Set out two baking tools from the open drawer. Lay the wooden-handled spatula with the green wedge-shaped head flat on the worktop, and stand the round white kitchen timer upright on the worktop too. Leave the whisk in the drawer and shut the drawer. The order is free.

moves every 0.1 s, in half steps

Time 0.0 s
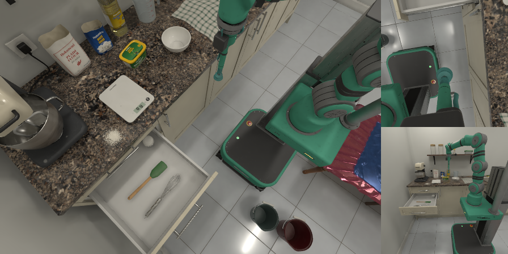C570 R528633346500600500425500566040e623554335

hold
R496504496
R489514491
R475532479
R462550467
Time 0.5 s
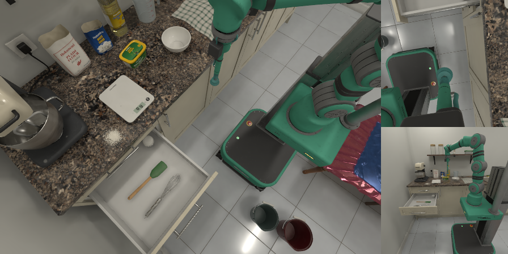C570 R524638343500600500425500566040e620554335

R449568454
R441580448
R435586445
R434586444
R437586444
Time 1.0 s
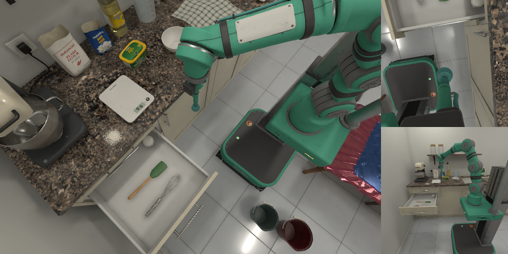C570 R506661329501600500425501566040e601560333

R436586442
R434586444
R434586444
R435586445
R435586445
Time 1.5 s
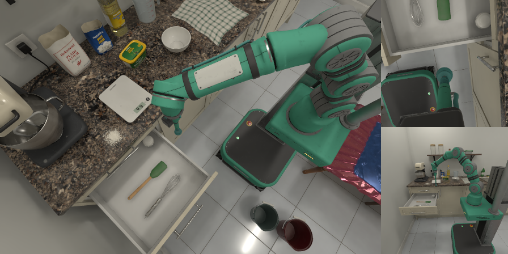C570 R488686313502600501425501566040e578573326

R435586445
R435586445
R435584445
R435582445
R438578448
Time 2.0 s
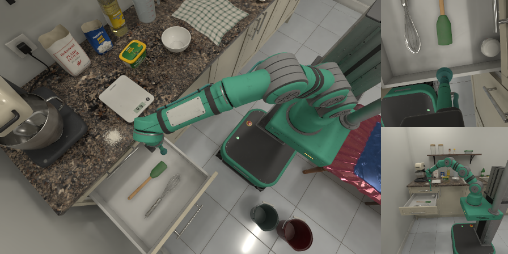C570 R470710298502600501425501566040e558595317

R444572454
R446566457
R452560460
R459556465
R466540472
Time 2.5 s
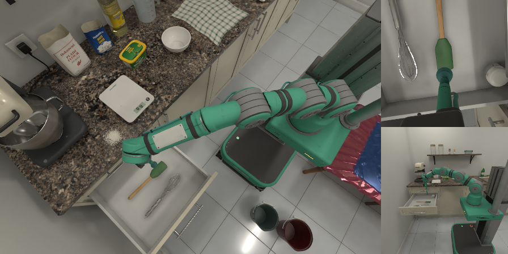C570 R457728287501600500425501566040e546620310

R477528481
R489512491
hold
hold
hold
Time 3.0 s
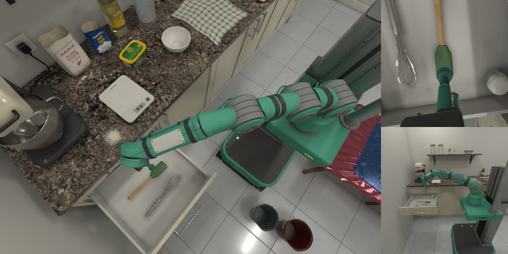C570 R455731285500600500425500566040e544627309

R500498500
hold
R501500501
R503510500
R503526500
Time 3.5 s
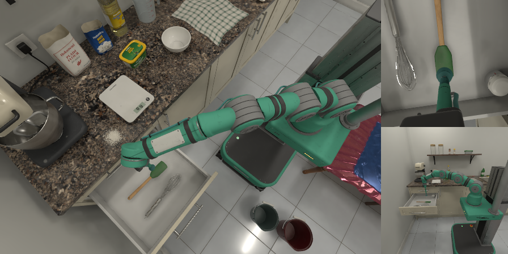C570 R455733285500600500425500566040e544628309

R503552500
R503572500
R507590499
R504592499
R501578499
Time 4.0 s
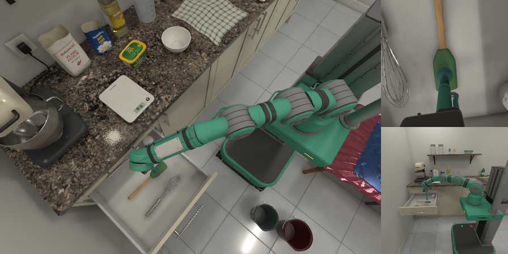C570 R456755284501600500425501566040e542642308

R500556500500500503460
R500536500
R500524500
R501518501
R501514501
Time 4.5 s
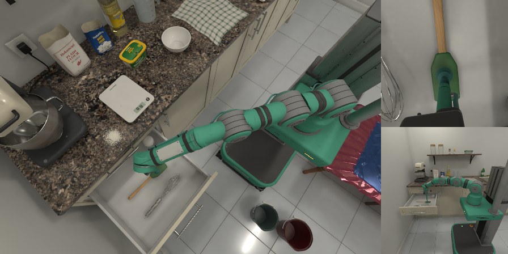C570 R455764284500600500425500566000e541650308

hold
R500502500
R500492500
R501476501
R500456500
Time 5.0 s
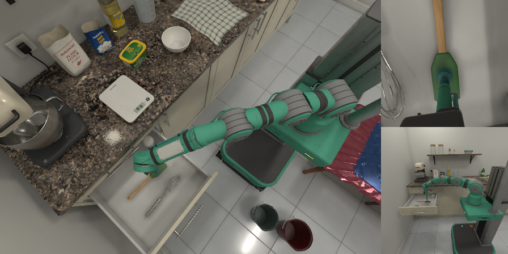C570 R456761284499600500425499566000e541648308

R500440500
R500418500500500497500
R500398500
R501386501
R505386506
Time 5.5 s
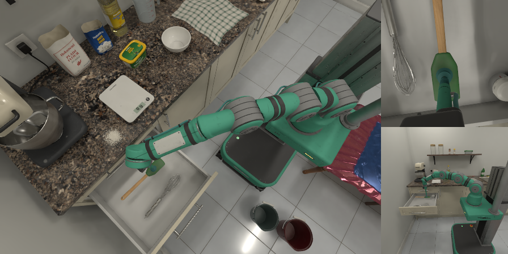C570 R456735285499600499425500566000e544630309

R505384512
R508386520
R512388530
R516392540501496499500
R518396549
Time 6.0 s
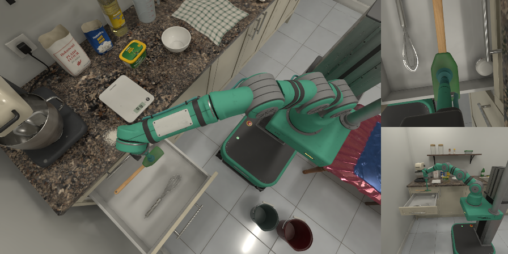C570 R459704293499600499424499565000e550609313

R521402557502496496500
R523406563502494496500
R525412565
R523418560501496499500
R519432553
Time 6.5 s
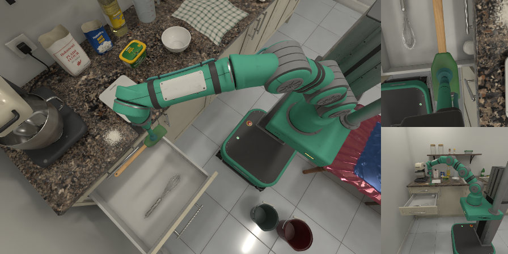C570 R465680310499600499421500561000e559591322

R513454537503498497500
R505474520501498499500
R501490507
hold
R499500499501500499500
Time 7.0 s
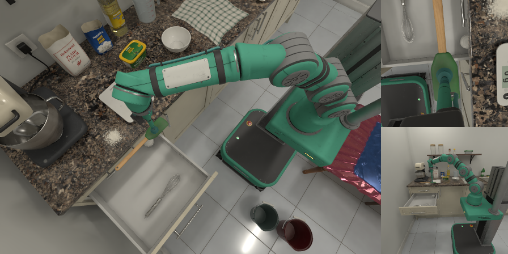C570 R467675314500600500421500561000e562588325

hold
hold
R505498512
R512500527
R524498552
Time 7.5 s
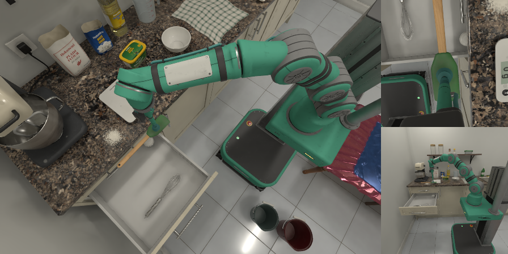C570 R469675318500600500420500561000e563586326

R533498573
R538498588
R540500596
R543500599
R546500599
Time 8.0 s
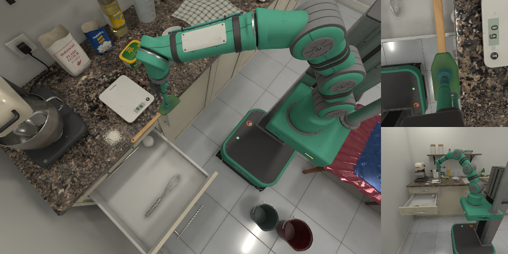C570 R480675343500600499420500561000e573577337

R545500598
R543500599
R543500599
R543500599
R543498599
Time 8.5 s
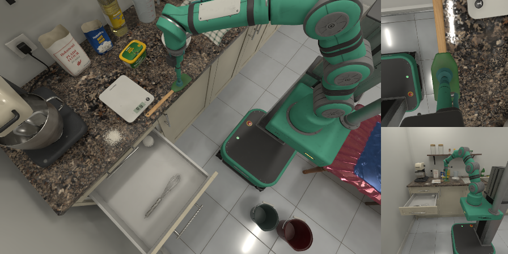C570 R493675371500600499420500561000e582572347

R543500599
R543500599
R543500599
R542498598
R542498598
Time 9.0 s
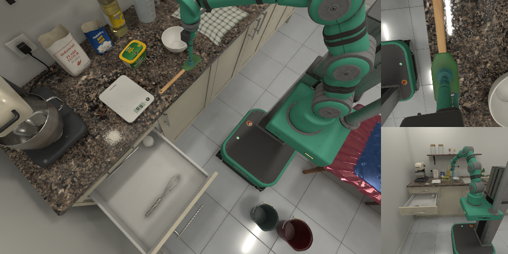C570 R506675399500600499420500561000e587570357

R543500599
R542506598
R536530586
R530552568
R517558539
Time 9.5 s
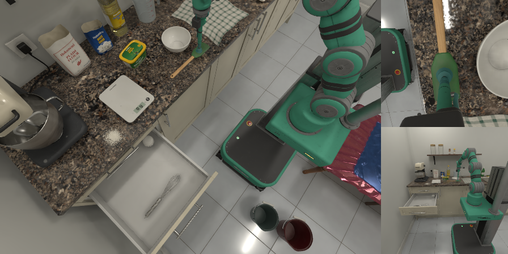C570 R516683421500600499420501561000e589573368

R505552514
R500540503
R500526500
R499520499
R499518499500500500530
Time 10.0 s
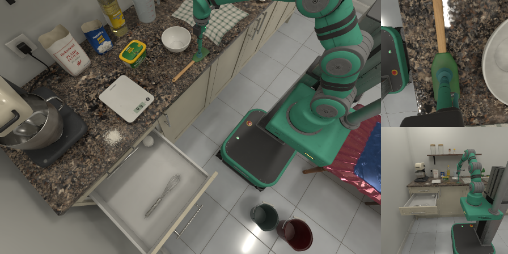C570 R517692422500600500420500561000e587576371

R499510499
hold
hold
R499502499
hold
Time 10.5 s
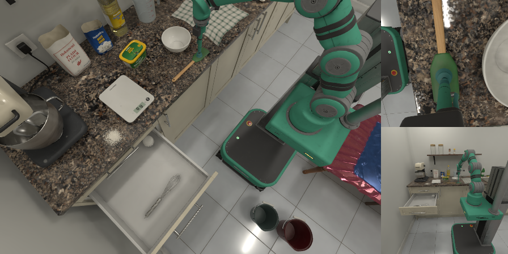C570 R516693423500600500420500560040e587577371

hold
hold
R500488497
R500470497
R499446496
R496428487
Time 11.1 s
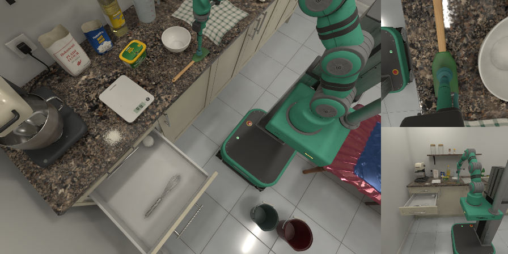C570 R516685422500600500420500561040e588575369

R485426454503500503500
R472440417504502504500
R463466393504502504500
R459492382503500506500
R456504380504502507500
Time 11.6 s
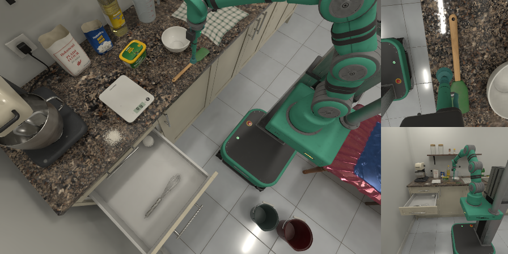C570 R506675396495600504421494561040e592568356

R456504380504502507500
R458504378503502506500
R458504378503502506500
R458506381504500507500
R458504381504500507500
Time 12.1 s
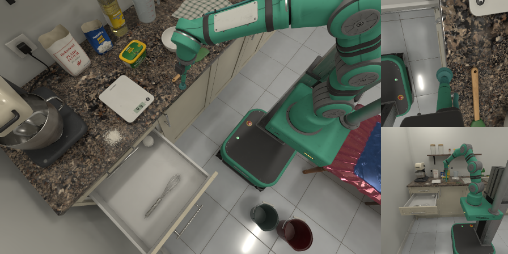C570 R494677363490599510423486562040e591566343

R458502381503502509500
R458506381503502509500
R455514384504500507500
R449526389504500507500
R443544397504502510500
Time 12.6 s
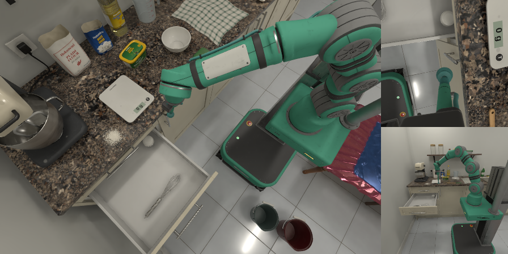C570 R480682331484597515425478562040e583571330

R440560411504502510500
R439578431504502510500
R438594451504502510500
R439604472504500510500
R442606488504500510500
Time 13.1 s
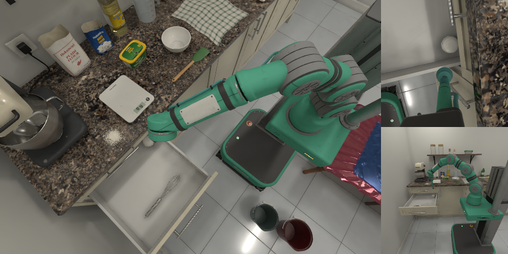C570 R463707316477595521428469562040e566588319

R449600498505500509500
R457588504504500507500
R470562503501500507500
R483534505
R493512504
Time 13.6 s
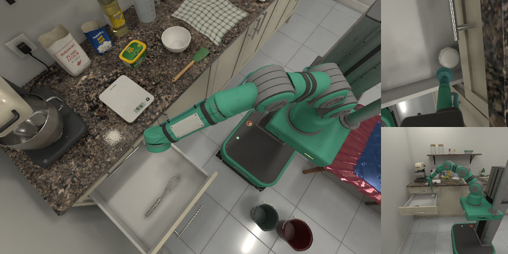C570 R454725316474594523429465562040e555604316

R500502503500500503500
R501498501
hold
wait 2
R503496500
hold
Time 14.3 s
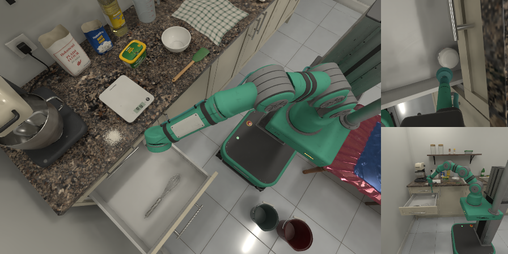C570 R454725316473593523430464562040e555604316

R501496501
R501496501
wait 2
R496510504
R488524511
R478546520
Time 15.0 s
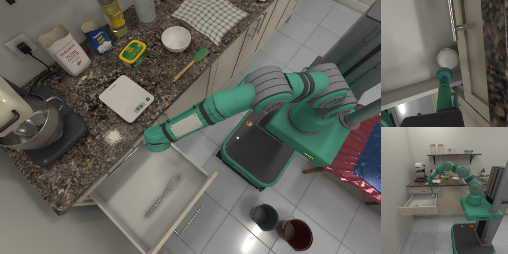C570 R453728317473593524430464562040e554606316

R469562529
R469572529
R472566523
R481552518
R487538512500500503460
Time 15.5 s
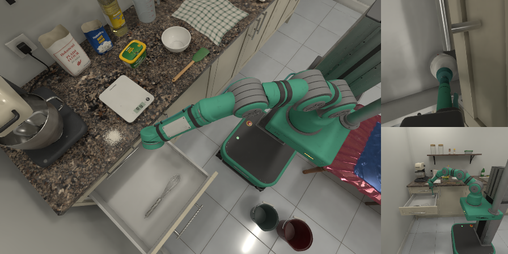C570 R445746324474594524430465562040e546622319

R491526508
R494522505
R494518505
R497516506
R500510503
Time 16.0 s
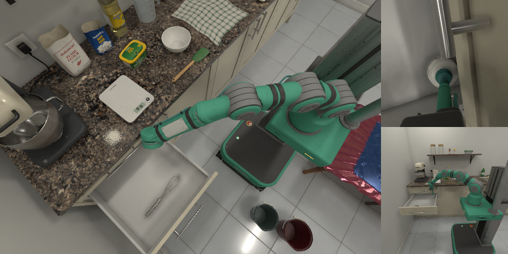C570 R443752326473593523430464562000e544628320

Re490498498
hold
hold
R503494500
R509484495
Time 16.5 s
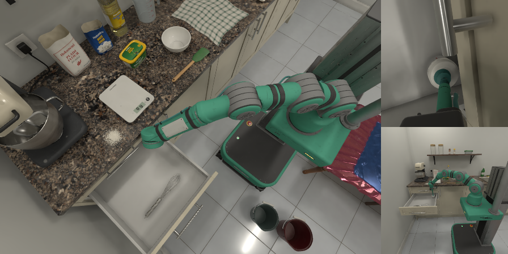C570 R444752326473594523430465562000e543627320

R510474488
R513470485
R522472480501500499500
R529474473
R538476465
